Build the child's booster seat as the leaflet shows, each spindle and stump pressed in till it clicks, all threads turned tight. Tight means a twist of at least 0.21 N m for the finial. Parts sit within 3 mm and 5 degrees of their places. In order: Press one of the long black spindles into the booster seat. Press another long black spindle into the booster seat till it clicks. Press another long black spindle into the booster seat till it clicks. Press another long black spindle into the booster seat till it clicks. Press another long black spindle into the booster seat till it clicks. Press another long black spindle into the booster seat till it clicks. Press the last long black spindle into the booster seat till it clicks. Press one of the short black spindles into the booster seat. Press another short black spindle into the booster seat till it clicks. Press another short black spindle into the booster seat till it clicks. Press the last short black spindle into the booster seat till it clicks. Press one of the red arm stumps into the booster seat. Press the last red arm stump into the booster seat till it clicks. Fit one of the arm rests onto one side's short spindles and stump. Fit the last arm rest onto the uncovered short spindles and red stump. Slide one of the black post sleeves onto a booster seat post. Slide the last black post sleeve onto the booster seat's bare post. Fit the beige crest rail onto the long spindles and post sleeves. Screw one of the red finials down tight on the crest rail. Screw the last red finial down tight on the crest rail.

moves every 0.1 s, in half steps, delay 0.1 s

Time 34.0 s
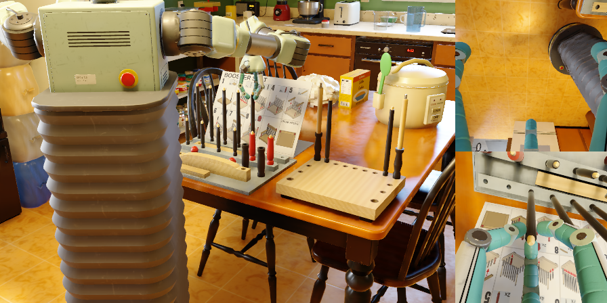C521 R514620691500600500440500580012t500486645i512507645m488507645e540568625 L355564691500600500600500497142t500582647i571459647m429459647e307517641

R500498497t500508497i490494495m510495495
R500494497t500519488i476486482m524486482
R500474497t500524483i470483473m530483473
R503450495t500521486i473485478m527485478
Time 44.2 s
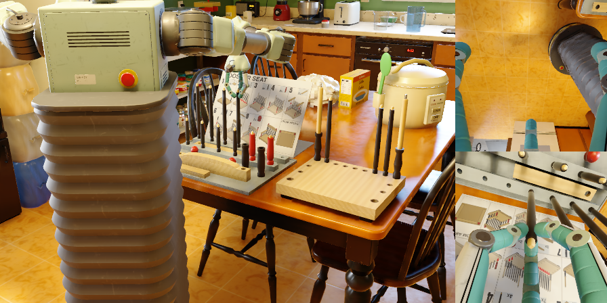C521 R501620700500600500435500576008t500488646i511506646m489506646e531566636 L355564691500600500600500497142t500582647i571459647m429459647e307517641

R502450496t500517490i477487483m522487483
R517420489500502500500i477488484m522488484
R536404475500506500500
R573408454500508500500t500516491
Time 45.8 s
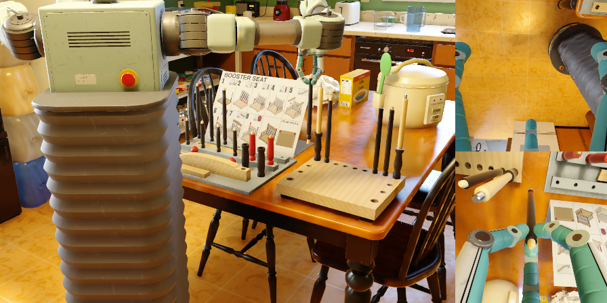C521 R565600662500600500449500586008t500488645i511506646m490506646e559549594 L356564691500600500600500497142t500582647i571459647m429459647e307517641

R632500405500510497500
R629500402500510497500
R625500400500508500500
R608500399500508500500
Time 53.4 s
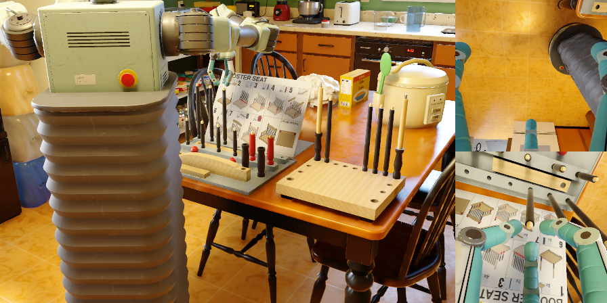C521 R487611710500600500436500577025t500479647i518510646m482510647e519560647 L355564691500600500600500497142t500582647i571459647m429459647e307517641

hold
hold
hold
R503498497
hold
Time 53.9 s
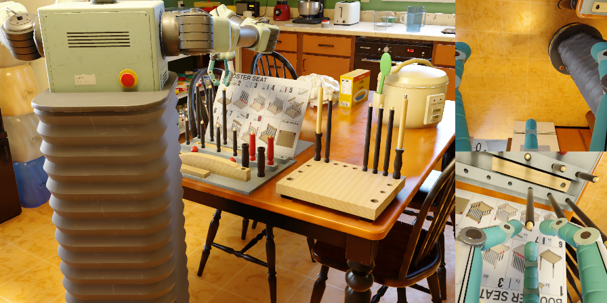C521 R487611710500600500436500577025t500479647i518510646m482510647e520560647 L355564691500600500600500497142t500582647i571459647m429459647e307517641

hold
hold
R500514497
R500530497499498498500
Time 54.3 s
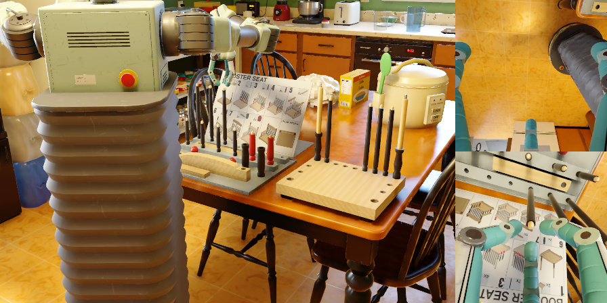C521 R487611710500600500436500577025t500479647i518510646m482510647e520560646 L355564691500600500600500497142t500582647i571459647m429459647e307517641

R500544497
R500546497t500505500i497498500m503498500
R500536497i492495500m504498500
R500524497t500506500i496498500m504498500
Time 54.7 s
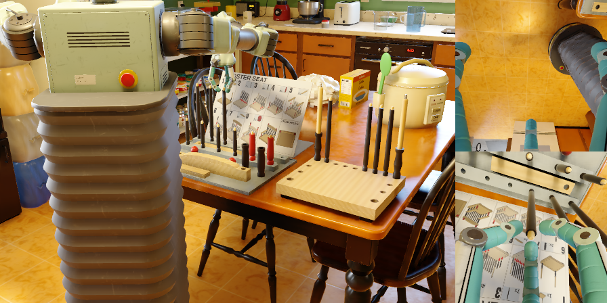C521 R488618710500600499435501576022t500481647i516509646m483510647e519563646 L355564691500600500600500497142t500582647i571459647m429459647e307517641

Rt500505500i496498500m504497500
Rt500505500i497498500m504497500
Rm504497500
R499494496t500509495i489494493m511494493
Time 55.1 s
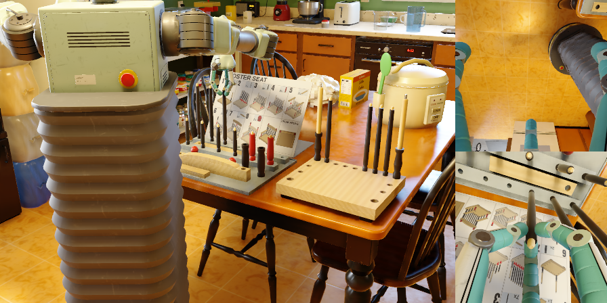C521 R488620710500600500435501576012t500487647i512507647m487507647e519565646 L355564691500600500600500497142t500582647i571459647m429459647e307517641

R500474497t500517490i479488485m521488485
R505450493t500516490
R523424483501502502500t500514492i482490488m518490488
R548416467500504500500
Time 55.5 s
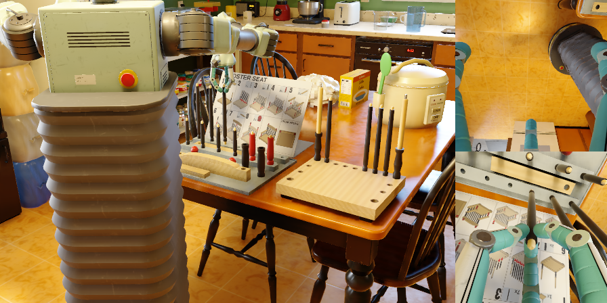C521 R488616710500600500435500576008t500489646i510506646m489506646e519564646 L355564691500600500600500497142t500582647i571459647m429459647e307517641

R585424446500508500500t500514492i481489487m519489487
R614440427500508500500
R635458415500510500500
R644474410500510500500
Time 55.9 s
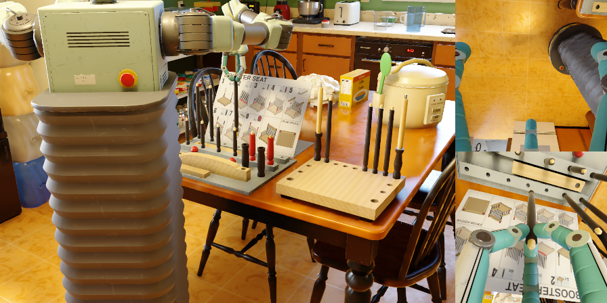C521 R504604699500600500439500579008t500489646i510506646m489506646e534556635 L355564691500600500600500497142t500582647i571459647m429459647e307517641

R645484409498510501500
R644492410498510501500
R644494410500510500500
R644496410499510498500
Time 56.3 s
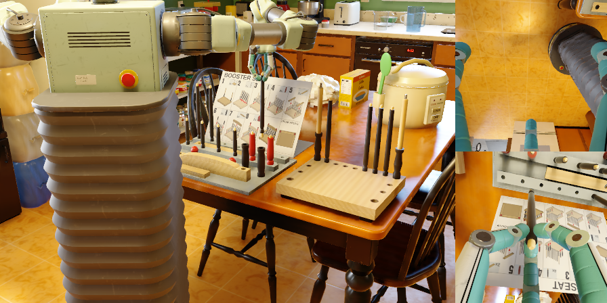C521 R529602685500600500443500582008t500489646i510506646m489506646e549554617 L355564691500600500600500497142t500582647i571459647m429459647e307517641

R644496410499510498500
R643496409499508498500
R643496409500510500500
R643496406500510500500
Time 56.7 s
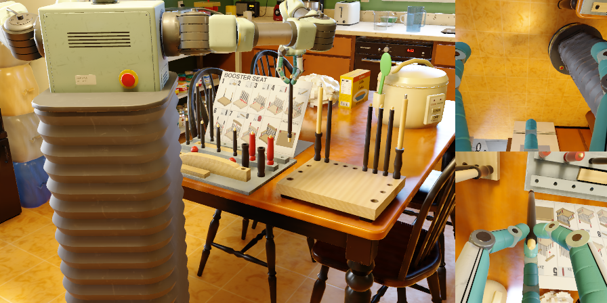C521 R550602672500600500447500585008t500489646i510506646m489506646e555552604 L355564691500600500600500497142t500582647i571459647m429459647e307517641

R642496404500510500500
R640496403499510498500
R636496401499510498500
R631496398499510498500
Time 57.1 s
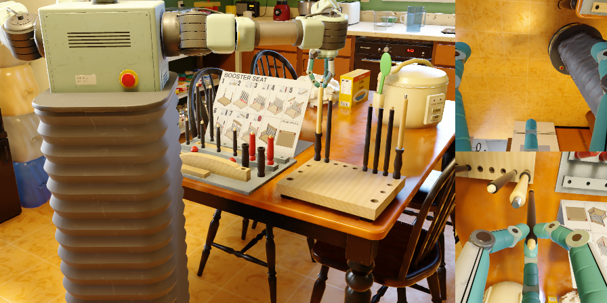C521 R574602657500600500452500588008t500489646i510506646m489506646e560549589 L356564691500600500600500497142t500582647i571459647m429459647e307517641

R617496396500508497500
R598496396502508499500
R563500395502506499500
R533508396500506500500
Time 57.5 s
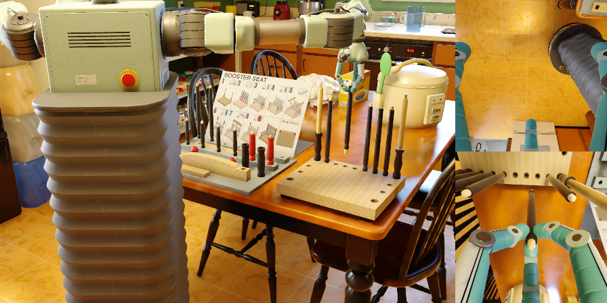C521 R593602640500600500456500590008t500489646i510506646m489506646e561546578 L356564691500600500600500497142t500582647i571459647m429459647e307517641

R511524417499506498500
R500534445
R498528473
hold
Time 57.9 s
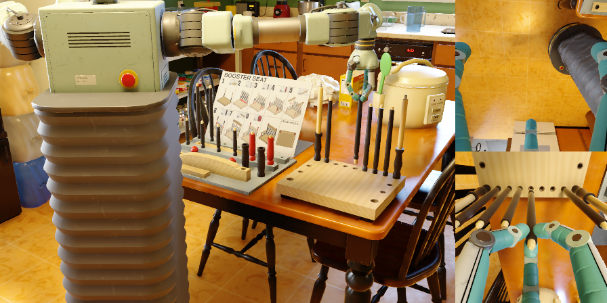C521 R596607627500600500459501591008t500489646i510506646m489506646e561543566 L355564691500600500600500497142t500582647i571459647m429459647e307517641

R497504497
hold
Rm520490487
hold
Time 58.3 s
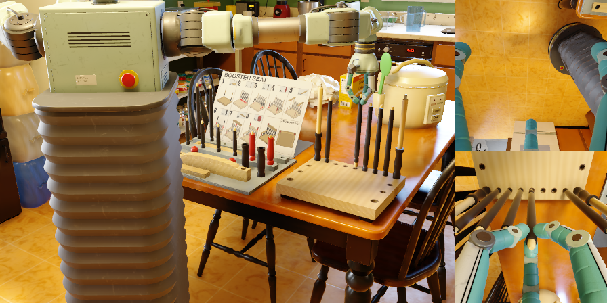C521 R596608627500600499459501591008t500489646i510506646m489506646e561543565 L356564691500600500600500497142t500582647i571459647m429459647e307517641

hold
hold
R497494500
hold
hold
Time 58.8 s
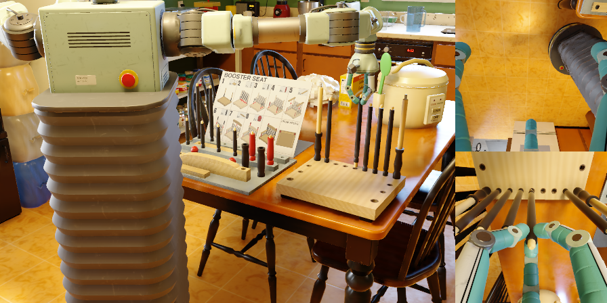C521 R596608627500600499459501591008t500489646i510506646m489506646e561543565 L355564691500600500600500497142t500582647i571459647m429459647e307517641

R496496498
hold
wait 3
R497500497
hold
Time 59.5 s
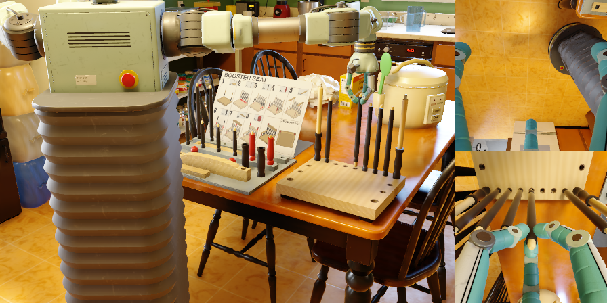C521 R596607627500600499459501591008t500489646i510506646m489506646e561543565 L356564691500600500600500497142t500582647i571459647m429459647e307517641

R496504495
hold
R496504498
R497504497
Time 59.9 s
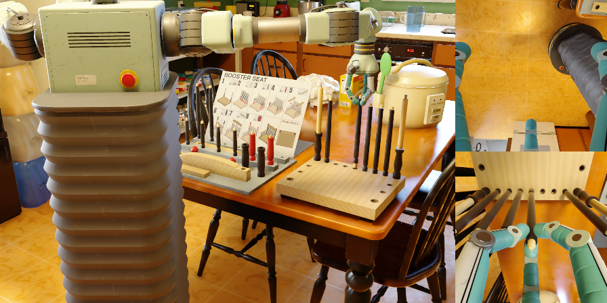C521 R595608627500600499459501591008t500489646i510506646m489506646e561543565 L356564691500600500600500497142t500582647i571459647m429459647e307517641

R497508500
R499510498
R499512498i480490486
R497512497501500502500
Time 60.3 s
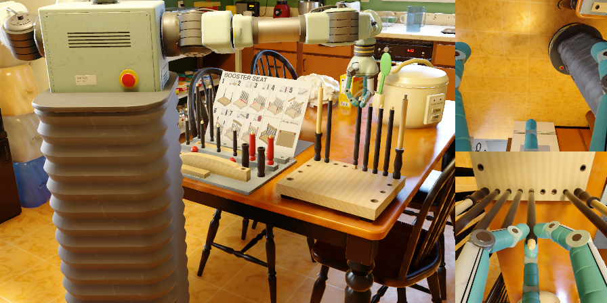C521 R595611627500600499459501591008t500489646i510506646m489506646e561543565 L355564691500600500600500497142t500582647i571459647m429459647e307517641

R497512497
R497510497
R497510497
R497510497
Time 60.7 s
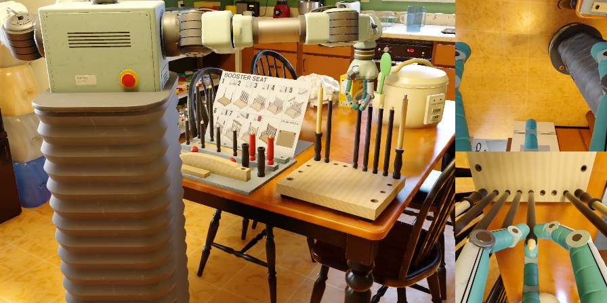C521 R595613627500600500459500591008t500489646i510506646m489506646e561543566 L356564691500600500600500497142t500582647i571459647m429459647e307517641

R497512497
R497514497
R497516497t500515491i479488485m521489485
Rt500516490i478488484m523488484
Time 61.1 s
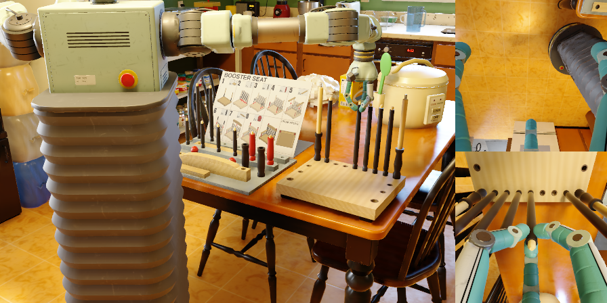C521 R595614627500600500459500591008t500489645i510506645m489506645e561543566 L355564691500600500600500497142t500582647i571459647m429459647e307517641

Rt500517490i476487483m524488483
Rt500520488i474486481m527487481
Rt500521487i473485479m528486479
Ri472485478
Rt500519488i475486481m526487481
R499506498t500509495i488493493m513493493
R499496498t500499500i500500501m500500501
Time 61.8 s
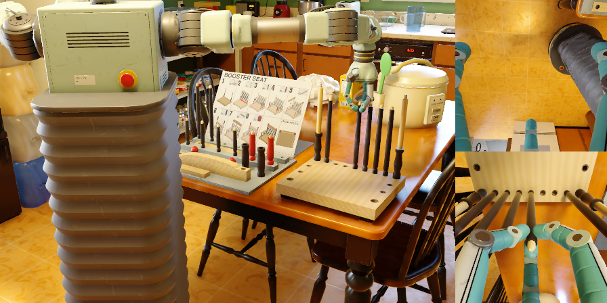C521 R595614627500600500460500591007t500489645i510506645m489506645e561544566 L355564691500600500600500497142t500582647i571459647m429459647e307517641

R499494498t500498500i501501500m499501500
R497492497t500498500i502502500m498502500
R497476497t500498499
R497452497t500499500m499501500
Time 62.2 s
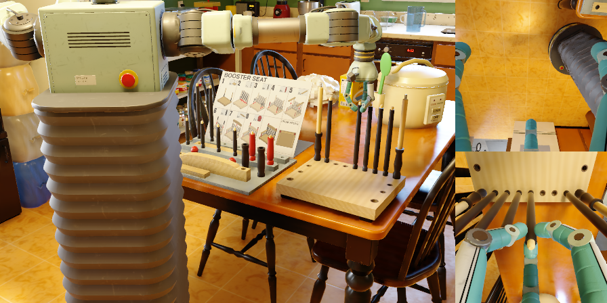C521 R595614627500600500459500591013t500486645i512507645m487507646e561543566 L356564691500600500600500497142t500582647i571459647m429459647e307517641

R487422503i501500500e503500500
R475400513500498500500
R446398538500496500500t500498500i502501500
R415412561500494500500t500497501i503502501m498501501
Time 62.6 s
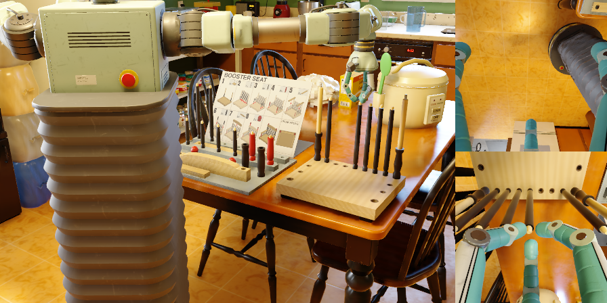C521 R594604628500600500459500591015t500485645i513507645m486508645e561543565 L355564691500600500600500497142t500582647i571459647m429459647e307517641

R386438583500492500500t500495501i504503501m496502501
R371460595500492500500
R365480601500494500500
R362492600500494500500t500499500i502501500m499501500
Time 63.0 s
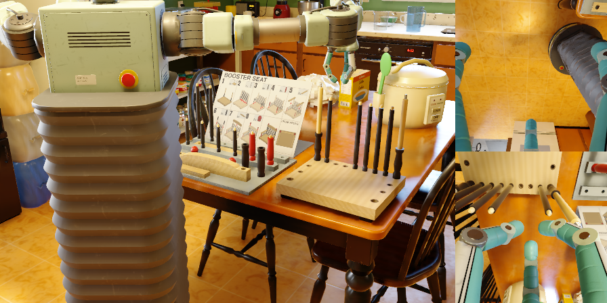C521 R579592640500600500456500590023t500480646i517510646m483509646e562544572 L355564691500600500600500497142t500582647i571459647m429459647e307517641

R361498599500494500500
R361502599500492500500
R361504599500492500500
R362504600501492502500e465518623
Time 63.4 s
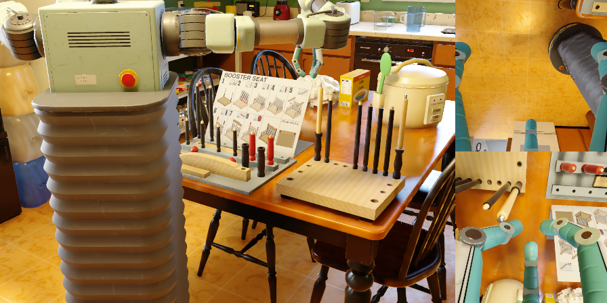C521 R556592657500600500452500588026t500480646i518511646m482510646e560548588 L356564691500600500600500497142t500582647i571459647m429459647e307517641

R362504600501494502500
R362504600501494502500
R362504600500494500500
R362504600500492500500e427504627
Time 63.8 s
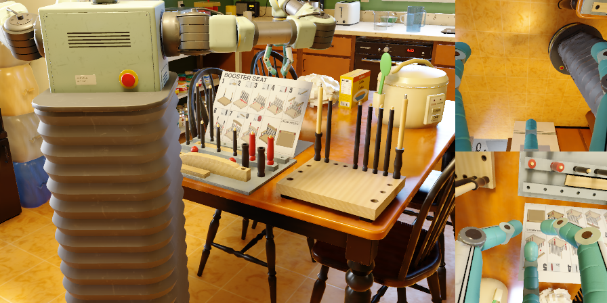C521 R531593676500600500449500586026t500480646i518511646m482510646e551551613 L355564691500600500600500497142t500582647i571459647m429459647e307517641

R362504600
R362502600503492500500
R364506599503494500500
R364508599503492500500e388494610
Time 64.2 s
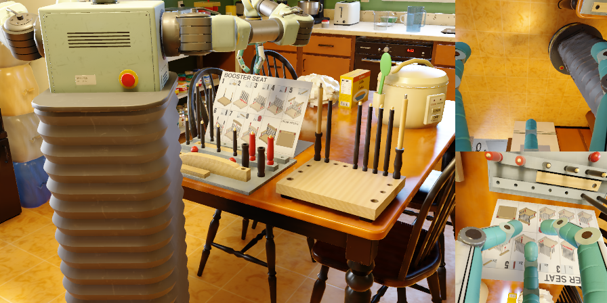C521 R512594691500600499446501584026t500480646i518511646m482510646e541551629 L355564691500600500600500497142t500582647i571459647m429459647e307517641

R365516598e376494607
R365524598502492499500
R376540589
R391558576502492499500
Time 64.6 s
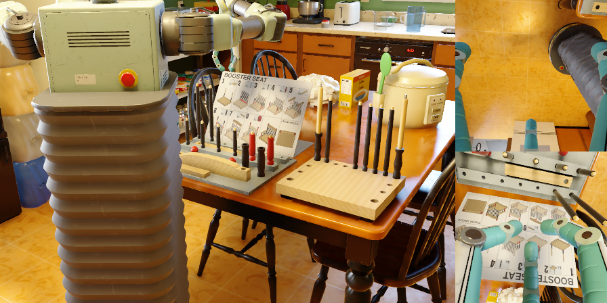C521 R489597708500600500443500582026t500479646i518511646m482510646e522550646 L355564691500600500600500497142t500582647i571459647m429459647e307517641

R424566553
R456568529501496502500
R485548510
R497528500
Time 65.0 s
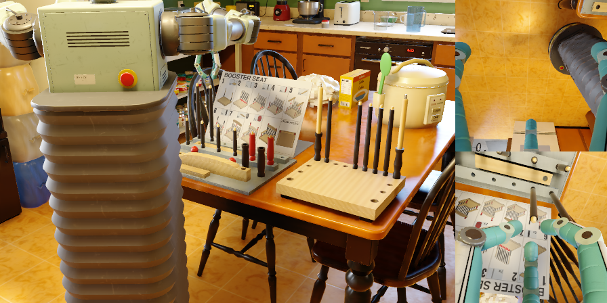C521 R474607719501600499440501580026t500480646i518511646m482510646e505555655 L355564692500600500600500497142t500582647i571459647m429459647e307517641

hold
hold
hold
hold
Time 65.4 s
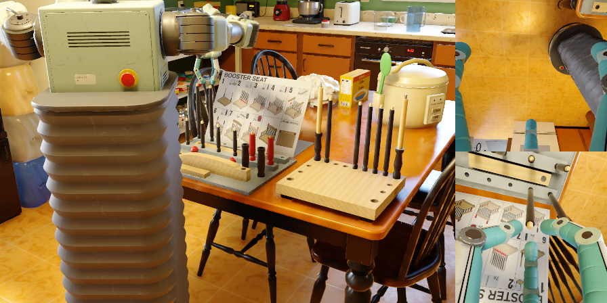C521 R474611719500600500440500580026t500479646i518511646m482510646e504557655 L355564691500600500600500497142t500582647i571459647m429459647e307517641

hold
hold
R505498496
hold
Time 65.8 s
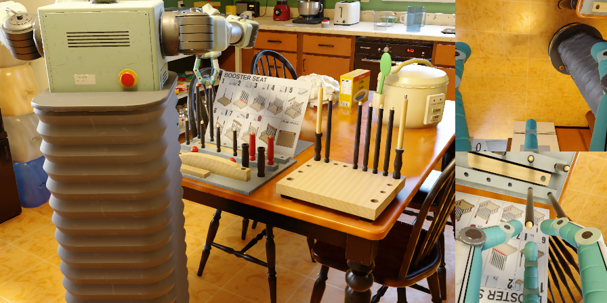C521 R474611719500600500440500580026t500480646i518511646m482510646e504557655 L355564691500600500600500497142t500582647i571459647m429459647e307517641

hold
hold
R502514496500498500500
R502530496500496500500
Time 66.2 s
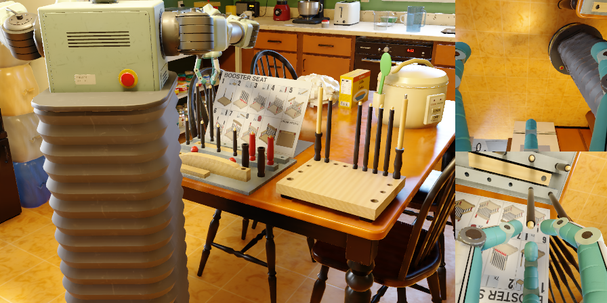C521 R474611719500600500440500580026t500480646i518511646m482510646e504557655 L355564691500600500600500497142t500582647i571459647m429459647e307517641

R500544494
R502544496t500504500i497498500m503498500
R500536497t500509500i491495500m508495500
R500524497t500507497i491495496m509495496
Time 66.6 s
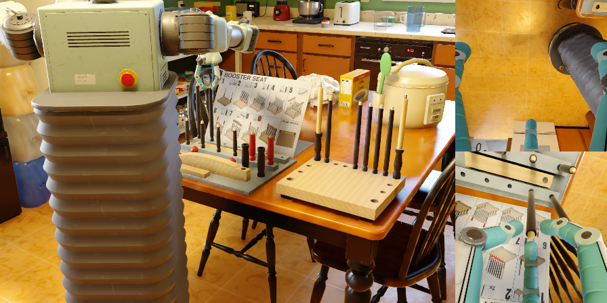C521 R474618719500600500438500579022t500482646i517510646m483510646e504561654 L355564691500600500600500497142t500582647i571459647m429459647e307517641

Rt500502500i499499500m502499500
Rt500501500i499499500m502499500
Rt500512495i485492492m515492492
R502494496t500523487i472484480m528484479
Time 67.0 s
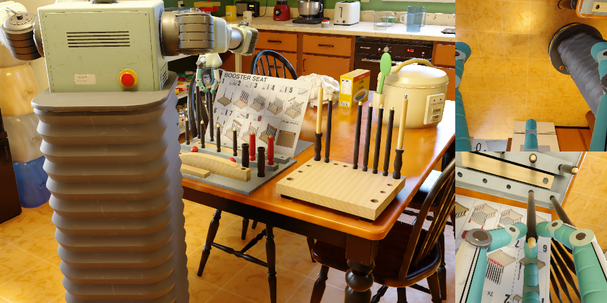C521 R474620719500600500438500579012t500486646i513507646m488507646e504563654 L355564691500600500600500497142t500582647i571459647m429459647e307517641

R502476496t500527482i468481472m532482471
R505452493t500524484i469482474m530483474
R518428485t500523485i471483476m529483476
R541416471502502499500t500522485m528484476
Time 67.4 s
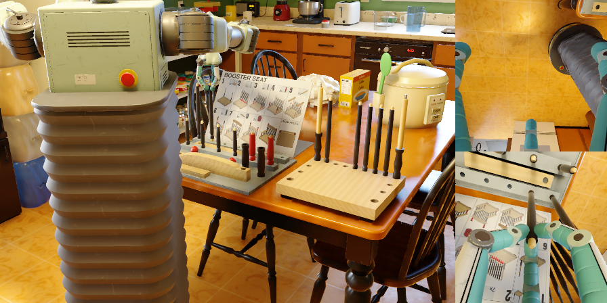C521 R475616719500600500438500579007t500489645i511506645m490506645e504561654 L355564691500600500600500497142t500582647i571459647m429459647e307517641

R578422450500506500500t500522486i472483477m528484477
R607438431500508500500
R629458417500508500500
R638472412500508500500
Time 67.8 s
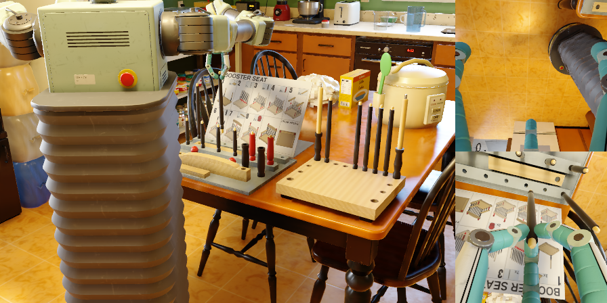C521 R490604710500600501441500581007t500489645i511506645m490506645e521554646 L355564691500600500600500497142t500582647i571459647m429459647e307517641

R640484411498508501500
R640492411498508501500
R637494411498508501500
R637496411499506498500
